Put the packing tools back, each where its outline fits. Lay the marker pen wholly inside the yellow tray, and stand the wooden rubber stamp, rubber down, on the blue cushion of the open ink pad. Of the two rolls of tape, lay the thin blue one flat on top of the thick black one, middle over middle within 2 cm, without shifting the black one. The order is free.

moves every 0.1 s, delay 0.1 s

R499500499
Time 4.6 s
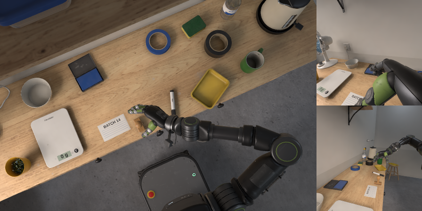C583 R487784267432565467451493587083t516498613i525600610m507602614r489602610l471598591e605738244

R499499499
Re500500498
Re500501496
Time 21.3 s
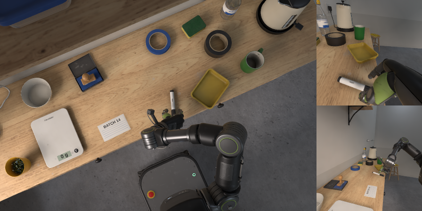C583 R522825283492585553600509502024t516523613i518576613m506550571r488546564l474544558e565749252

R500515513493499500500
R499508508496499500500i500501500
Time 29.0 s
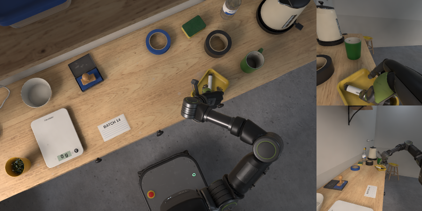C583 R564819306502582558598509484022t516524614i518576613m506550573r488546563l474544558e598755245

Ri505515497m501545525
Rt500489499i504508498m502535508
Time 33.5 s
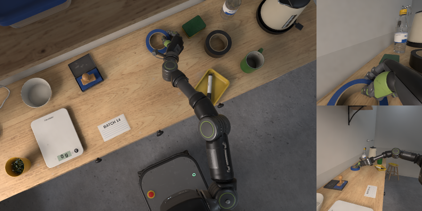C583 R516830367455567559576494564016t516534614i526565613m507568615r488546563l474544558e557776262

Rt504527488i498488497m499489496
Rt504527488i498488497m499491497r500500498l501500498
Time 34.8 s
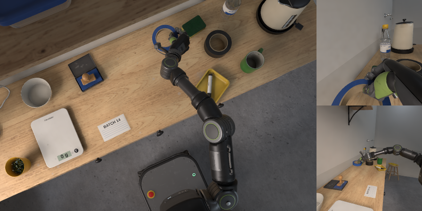C583 R526814365469567568589496544010t514537613i525563613m507564614r488547557l475544552e560766260

R554493487499518501500i499488496l500501499
R554493487499519501500
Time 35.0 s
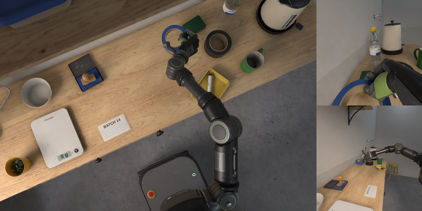C583 R537813363477566571594497533010t513537613i525563613m506564614r488547556l475545552e565763259

R553493488500519501500
R553493488500519501500
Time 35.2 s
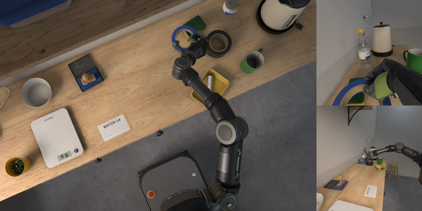C583 R548811360485567573598498521009t513537613i526562613m506564614r488547555l474545551e570761258

R554493487499519501500t508526488i498489497
R553494488499518501500
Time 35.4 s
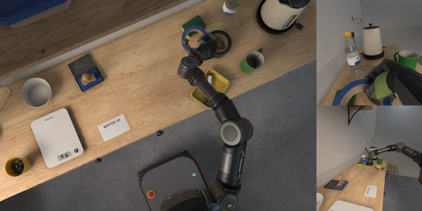C583 R556810359492566574599499511009t513537613i526562612m506564614r488547555l474546551e574760258

R551495488500517501500
R541501490500515501500
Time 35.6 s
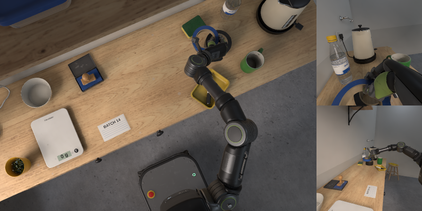C583 R567809357501567574600500499010t514538613i526563613m506564614r488547555l474546551e577760257

R527507493500512501500
R514509496500508500500
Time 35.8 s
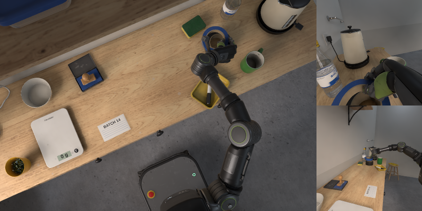C583 R578809355509567574599500487009t514537613i526562613m506564614r488547555l474546551e580760256

R505505498500504500500
hold
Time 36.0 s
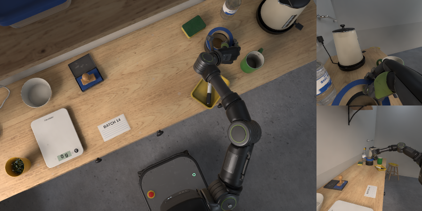C583 R583811354515567572598501479009t514537613i526562613m506564614r488547555l474546551e580762257

hold
R499499498t509526488m500491497
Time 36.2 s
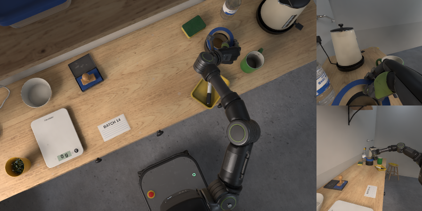C583 R584812354516567572597501478009t514537613i526562613m506564614r488547555l474546551e579762257

R499500499
R500506500499500502500
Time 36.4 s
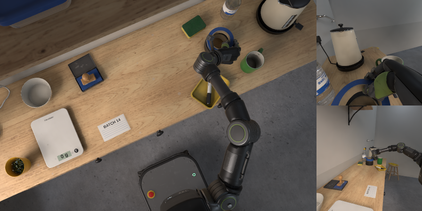C583 R583812354516567572597501478010t515537613i526562613m506564614r488547555l474546551e579762257

R501512502498500505500
R502514502
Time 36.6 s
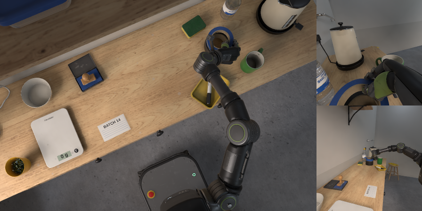C583 R584814354515568571597503478010t516537613i526562613m507563614r488547555l474546551e579763257

R501512500
R500507498
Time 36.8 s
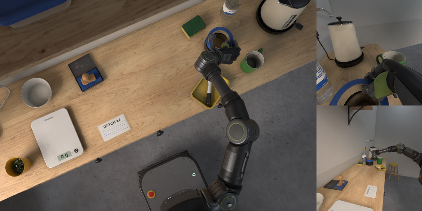C583 R584816355513569571597505477010t516537613i526562613m507563614r488547555l474546551e579764258

R499501498
hold
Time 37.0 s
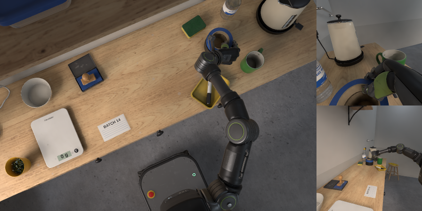C583 R584818354513569571597505478010t516537613i526562613m507563614r488547555l474546551e579765258

hold
Rt505521491i498491497m500495498
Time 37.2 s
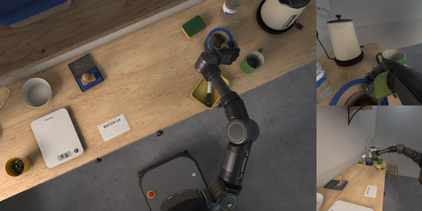C583 R584818354513569571597505478010t516537613i526562613m507563614r488547555l474546551e579765258

Rt502507498i499497499m500498499
Rt500499500i500501500m500501500
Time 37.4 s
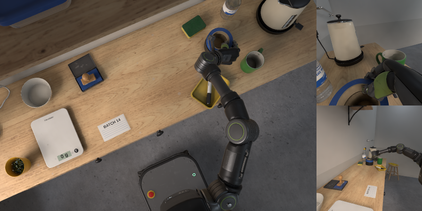C583 R584818354513569571597505478010t516537613i526563613m507564614r488547555l474546551e579765258

Rt500498500i500501500
R500499499500500500500t500498500i500501500m500502500
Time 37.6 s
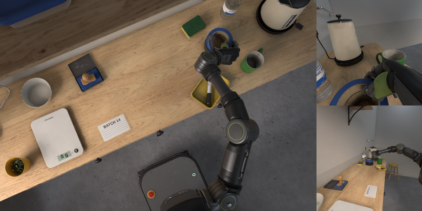C583 R584818354513569571597505478013t516535614i526564613m507564614r488547555l474546551e579765258

Rt500498500i500502501m500502500
Rt500495500i500507501m500506500r500500501l500500501
Rt501490500i500511501m500511501r500498503l500498502
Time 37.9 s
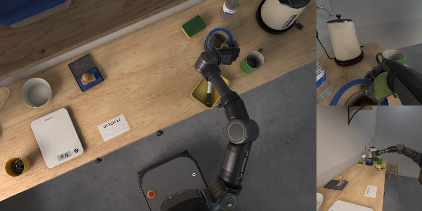C583 R584818354513570571597505478016t516533614i526565613m507566614r488547555l474546551e579765258

Rt501489500i500511501m500512501r500499505l500499504
Rm500508500r500499503l500499503
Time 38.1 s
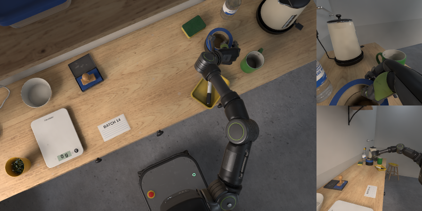C583 R584818354513570571597505478024t516530614i526570614m507570614r488547556l474545552e579765258

Rr500500502
Rm500501500r500500504l500500504
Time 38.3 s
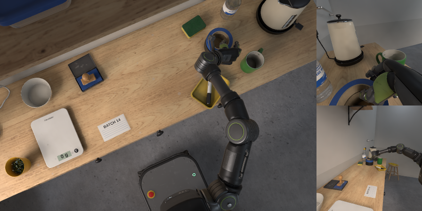C583 R584818354513570571597505478037t517523614i526576614m507577614r488546559l474544554e579765258

R499499499
Ri500502500l500500503
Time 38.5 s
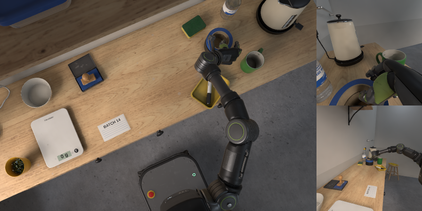C583 R584818354513570571597505478039t517522614i526576614m507578614r488546560l474544555e579765258

R499497499
R500489499
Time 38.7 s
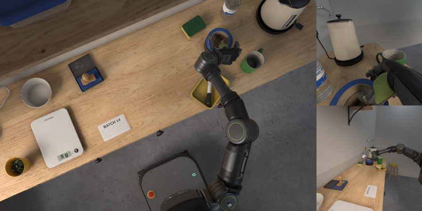C583 R584818354513570571597505478039t517522614i526576614m507578614r488546563l474544558e579765258

R500478498
R499467493502500499500
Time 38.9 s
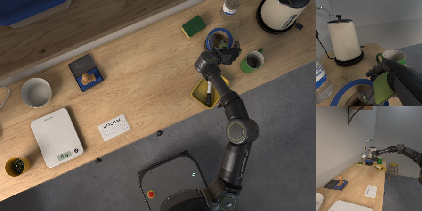C583 R584817354513570571597505478040t517522614i526578614m507578614r488546563l474544558e579765258

R497461486505500497500
R496461476506500496500
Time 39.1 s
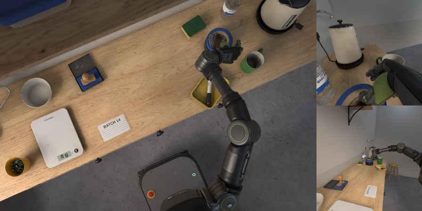C583 R584811354513569571597505478040t517522614i526578614m507578614r488546563l474544558e580762257

R496464468506500496500
R495468465506500497500e524484480
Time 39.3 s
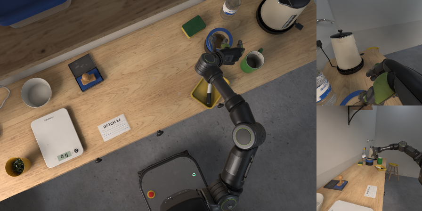C583 R583803350515565574598503478040t517522614i526578614m507578614r488546563l474544558e584757253

R495472466506501497500
R496478472505501497500
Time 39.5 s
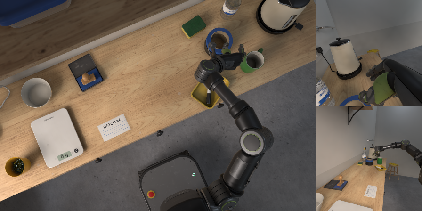C583 R583798345516563576598502478040t517522614i526578614m507578614r488546563l474544558e589753249

R497484480503501497500
R498491489
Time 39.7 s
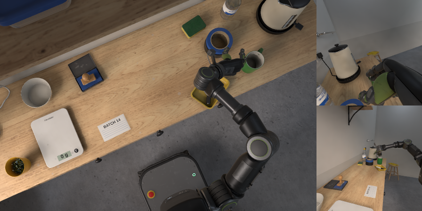C583 R582792337517558579598501478040t517522614i526578614m507578614r488546563l474544558e592751246

hold
R500499499500500500500
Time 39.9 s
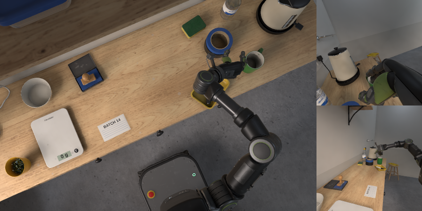C583 R581790334518557580597500478040t517522614i526578614m507578614r488546563l474544558e593750244

hold
hold
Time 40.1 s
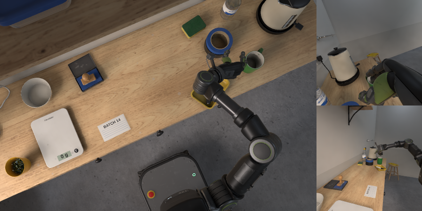C583 R581790334518558580597500478040t517522614i526578614m507578614r488546563l474544558e593750244

R499499499
hold
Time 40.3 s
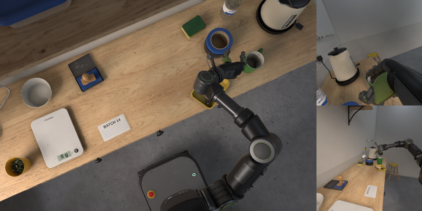C583 R582790334518557580597500478040t517522614i526578614m507578614r488546563l474544558e594750244

hold
hold
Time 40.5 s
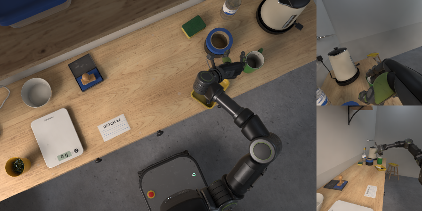C583 R581790334518557580597500478040t517522614i526578614m507578614r488546563l474544558e594750244

hold
hold
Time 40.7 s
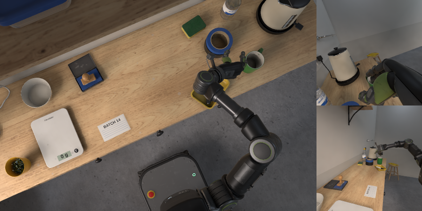C583 R581790334518557580597500478040t517522614i526578614m507578614r488546563l474544558e594750244

hold
hold
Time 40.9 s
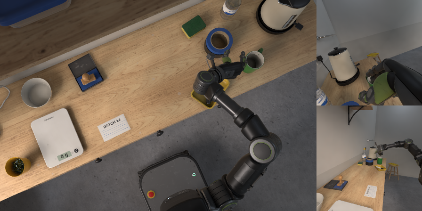C583 R581790334518557580597500478040t517522614i526578614m507578614r488546563l474544558e594750244

done
